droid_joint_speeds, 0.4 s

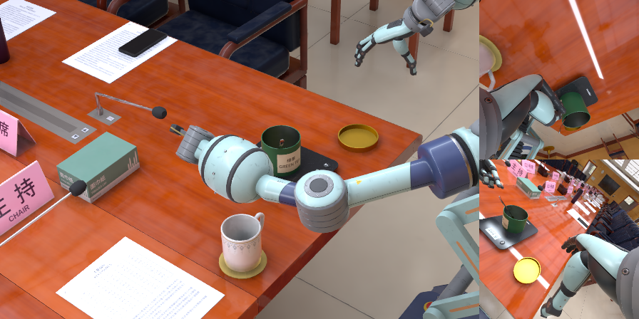R joints 100 40 -88 129 -115 82 -104, 465 -73 965, -1 0 -100, 97 26 -1, 96, tips 15 -21 117, 21 115 119, 4 116 120, -13 115 117. L joints 71 54 -68 61 122 -89 99, 596 315 896, 1 -99 -15, 11 -15 98, 0, tips 9 -43 121, 20 -45 124, 7 -44 68, -10 -41 60. Torso joints 315. Camera -331 1417 2041, 51 -59 -63, -78 -62 -5

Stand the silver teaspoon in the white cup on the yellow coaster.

[0.00, 0.00, 0.00, 0.00, 0.00, 0.00, 0.00, 0.00, 0.000, 0.000, 0.000, 0.000, 0.000, 0.000, 0.000, 0.000, 0.000, 0.000, 0.000, 0.000, 0.09, 0.14, 0.01, 0.36, -0.05, 0.03, 0.32, 0.95, -0.002, 0.032, 0.002, -0.004, -0.038, 0.007, 0.000, 0.001, 0.013, 0.000, 0.003, 0.013, 0.000]
